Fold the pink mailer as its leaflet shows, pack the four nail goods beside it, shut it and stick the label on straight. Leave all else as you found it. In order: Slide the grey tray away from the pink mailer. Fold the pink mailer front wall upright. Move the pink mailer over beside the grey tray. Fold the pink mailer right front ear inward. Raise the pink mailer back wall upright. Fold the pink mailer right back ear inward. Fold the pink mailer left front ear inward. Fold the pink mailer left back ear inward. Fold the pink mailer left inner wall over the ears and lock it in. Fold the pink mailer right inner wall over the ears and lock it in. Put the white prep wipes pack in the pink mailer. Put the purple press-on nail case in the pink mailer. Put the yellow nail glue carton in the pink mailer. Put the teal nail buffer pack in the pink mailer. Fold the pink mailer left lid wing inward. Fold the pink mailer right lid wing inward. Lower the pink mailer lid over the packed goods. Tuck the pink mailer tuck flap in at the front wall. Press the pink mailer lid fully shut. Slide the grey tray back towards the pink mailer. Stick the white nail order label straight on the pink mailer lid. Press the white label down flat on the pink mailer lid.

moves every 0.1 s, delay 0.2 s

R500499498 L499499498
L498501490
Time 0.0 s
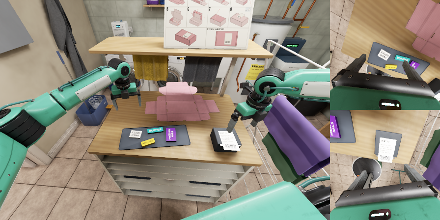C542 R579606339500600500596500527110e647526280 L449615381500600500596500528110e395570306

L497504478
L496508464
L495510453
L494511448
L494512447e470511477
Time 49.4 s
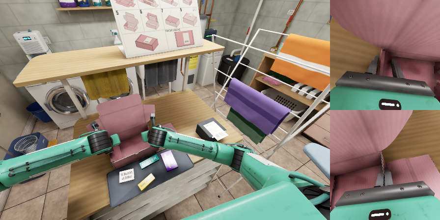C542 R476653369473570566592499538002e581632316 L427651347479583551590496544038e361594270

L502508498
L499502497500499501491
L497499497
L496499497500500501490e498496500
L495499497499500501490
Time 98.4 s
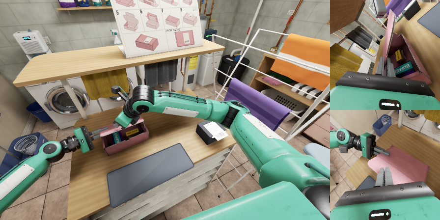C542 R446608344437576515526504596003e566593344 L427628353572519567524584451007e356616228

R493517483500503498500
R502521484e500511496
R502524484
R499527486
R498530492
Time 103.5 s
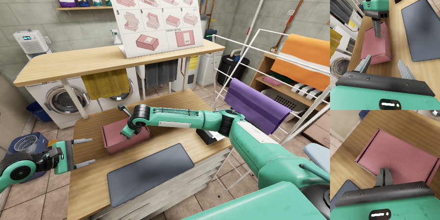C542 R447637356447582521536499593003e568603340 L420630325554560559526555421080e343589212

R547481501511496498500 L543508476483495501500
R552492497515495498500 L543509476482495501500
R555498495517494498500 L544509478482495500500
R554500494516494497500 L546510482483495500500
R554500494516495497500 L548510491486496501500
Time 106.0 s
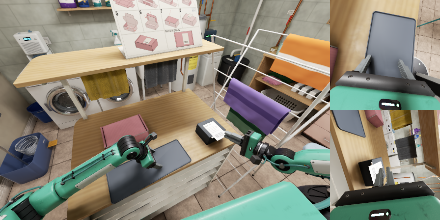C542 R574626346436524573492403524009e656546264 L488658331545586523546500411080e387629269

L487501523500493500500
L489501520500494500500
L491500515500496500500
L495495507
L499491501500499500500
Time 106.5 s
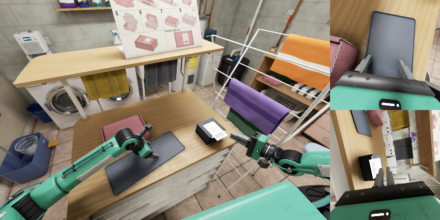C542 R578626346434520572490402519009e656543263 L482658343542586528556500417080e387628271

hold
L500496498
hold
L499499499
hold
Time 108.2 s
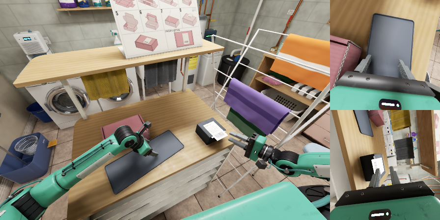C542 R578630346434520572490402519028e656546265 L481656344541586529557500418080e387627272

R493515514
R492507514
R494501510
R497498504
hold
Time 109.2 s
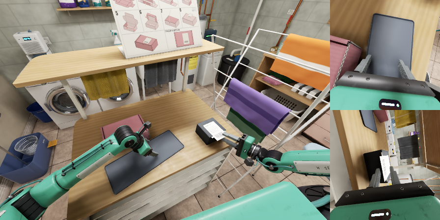C542 R575640354434520572490402519025e655557274 L481656344541586529557500418080e387627271

R499496499500500500500 L498492498500500500460
R499489500 L496479495500500500460
R496476501 L492465492501501499460
R492464502 L488455490501502498500
R480465502 L480454494501502497500
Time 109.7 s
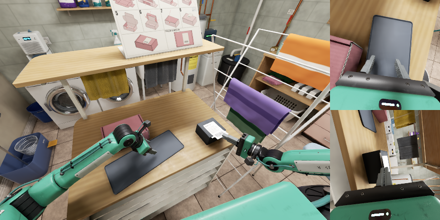C542 R575638354434520572490402518000e655555273 L481652343541586529557500418049e386625272

R464480501 L469462503502502497500
R453493502 L459475512502502497500
R451498502 L454487517501503497500
R451499501 L452493519501503497500
R451498500 L451494519502502497500
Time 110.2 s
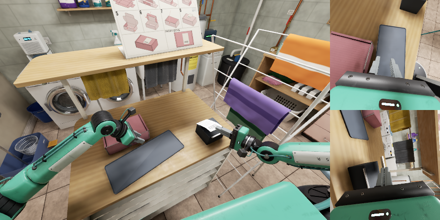C542 R561625356434520572490402519000e655556274 L467631344546583530554500416030e375616270

R450498500 L450494520503502497500
R451499500 L451494520502502497500
R451500500501499500500e479532538 L451494520502502497500
R451500500 L451494520502502497500
R451498501 L457495517502502498500
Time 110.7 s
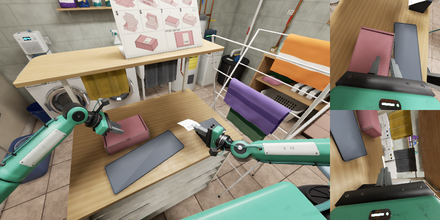C542 R536625356434520572491402519000e649573290 L443628353552580530550500414030e365611262

R452499500 L468496512501501498500
R452499500 L481497506501500499500
R452499500e460523537 L493498502501500500500
R452499501e457520536
R452500501e455519533
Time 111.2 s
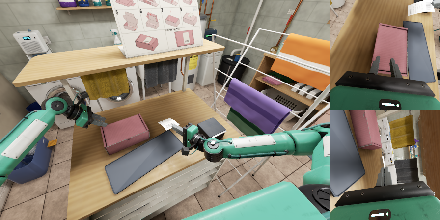C542 R509625357433520572491402518000e632589311 L421626362557577530547499412030e362607260

R451500500
R452500500500499500500
R452501501
R452502501e451513520
R453504500e450511517
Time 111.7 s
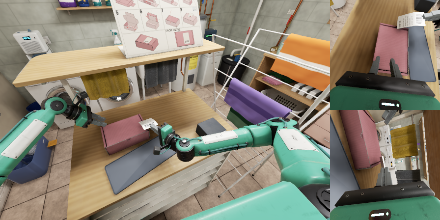C542 R479626358433520571490402518000e608600327 L420626363557577530547500412030e362607260

R453506500e451513512
R463511500502500501500e462516504
R482516499504500502500
R495517499504500502500
R501513499504500503500
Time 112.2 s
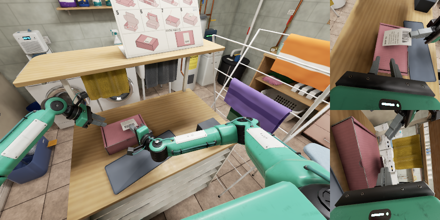C542 R455629359433519572491402517000e583608334 L421626363557577530547500412030e362607260

R501507499504500502500
R501503499
hold
hold
hold
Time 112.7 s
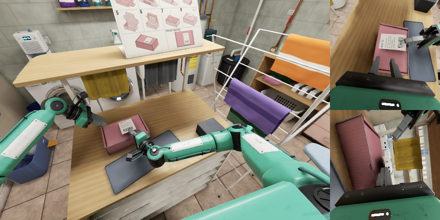C542 R453636359432512573494401510000e581614331 L420626363557577530547500412030e362607260

hold
hold
R502499499 L502498499
hold
R502499499
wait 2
L510503506500500500480
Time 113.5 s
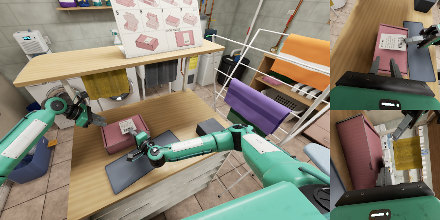C542 R453636359432512573494401511000e581614331 L421626363557577530547500412030e362607260

L521506512
R501499500 L529509516
L532511519
L532514518
L530516516
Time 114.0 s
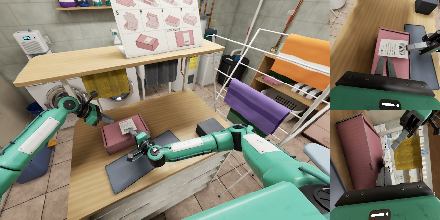C542 R453636359432512573494401511000e581614331 L430629369557577530547500412010e367609266

L525518512
L517516508
L509513504
R500499499500499500512 L503510500e502501502
R500498499 L500505499
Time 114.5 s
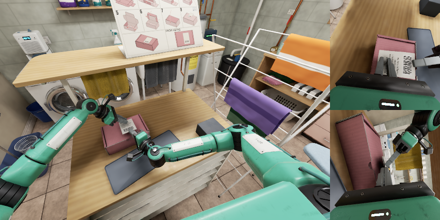C542 R453636359432512573494401511000e581614331 L443638376557577530547500412010e377613274

R500497499
R501498499
R503498497
R508499494
R513499491
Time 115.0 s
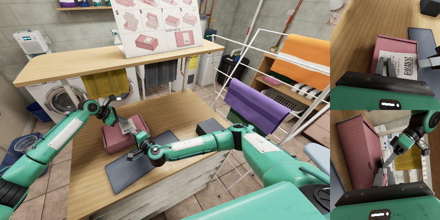C542 R453635359432512572494401511012e581614332 L443639377557576531547500412010e377613275

R520498486e517498495
R525497483e522496494 L501502498
R528490494e526490496 L503496493
R528483508500501500540e528483499 L506490487
R529478514500500500540e530477499 L509492481
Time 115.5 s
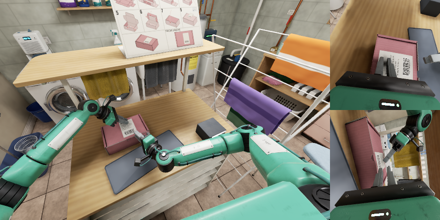C542 R463634353432512572494401511012e589613329 L443639376557576531547500412010e377613275

R530476515500500500540e532475498 L511501478
R532477516500500500535e532474496 L508508485
R530478515e531475494 L503510494
R523483512e523481493 L500506499
R516488509e516487495 L500502498
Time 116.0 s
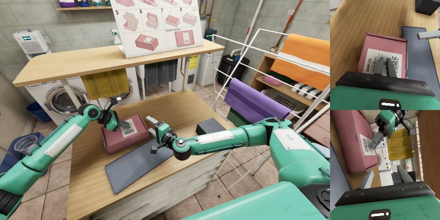C542 R478623360432512572494401511070e607601328 L447639368557577531547500412010e375615271

R508495504e507494498 L502495494
R502498501 L505488488
R500498499 L509490482
L511501478
L508509485
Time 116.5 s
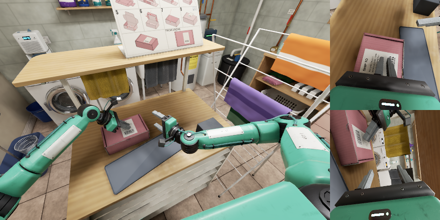C542 R486618364432512572494401511070e615594325 L449638366557577530547500412010e374615269

L502512495
L499508499
L499502499
L496492497
L490481494499500500540
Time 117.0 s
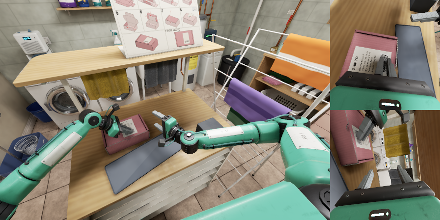C542 R486618364432512572494401511070e614595326 L452640360557576531547501412010e373617266

L478475488500500500540
L468476482500500500540
L461481478500500500526
L460487477
L459490478
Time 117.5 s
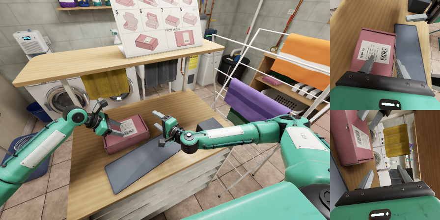C542 R486618364432512572494401511070e614595325 L443631355557576531548500412062e366613261

L459490478
L458489477
L460489477
L469492482
L479494488
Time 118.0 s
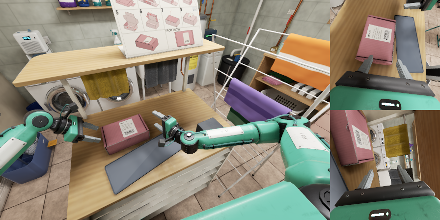C542 R486618364432512572494401511070e615595325 L418624342557576531547500412070e353606243

L490497494
hold
hold
hold
hold
hold
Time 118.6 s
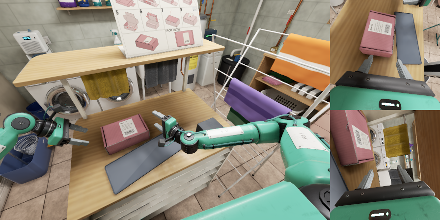C542 R486618364432512572494401511070e615595325 L410623338557577530547500412070e349602236

hold
R500500499
hold
hold
hold
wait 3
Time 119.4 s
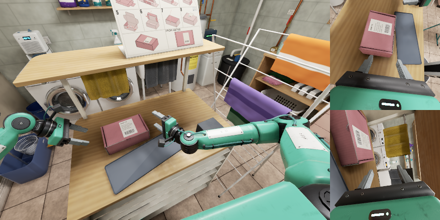C542 R486618364432512572494401511070e614595326 L410623338557577530547500412070e349602236

hold
hold
hold
hold
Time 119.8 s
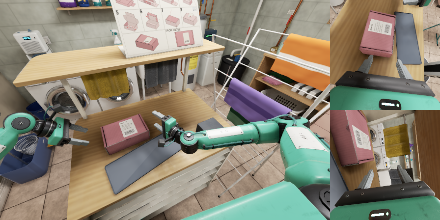C542 R486618364432512572494401511070e614595326 L410623338557577530547500412070e349602236

hold
hold
hold
hold
hold
R501499499
done
